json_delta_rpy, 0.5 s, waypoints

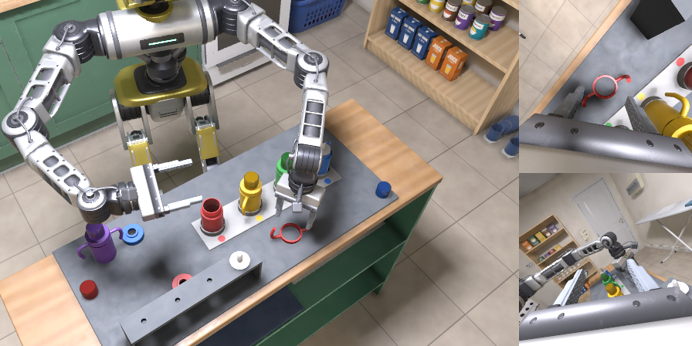R 570 -40 299, 0 100 0, 94 0 -35, 76. L 605 207 89, 10 -10 -99, -70 -72 0, 74. Base. Camera 1234 -151 1185, -57 23 -79, 33 94 4

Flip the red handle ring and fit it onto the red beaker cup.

{"left": {"position": {"x": 0.4, "y": -2.1, "z": -64.9}, "rotation": {"roll": 0.0, "pitch": -0.1, "yaw": 0.0}}, "base": {"forward": 0.0, "left": 0.1, "turn_left": 0.0}}
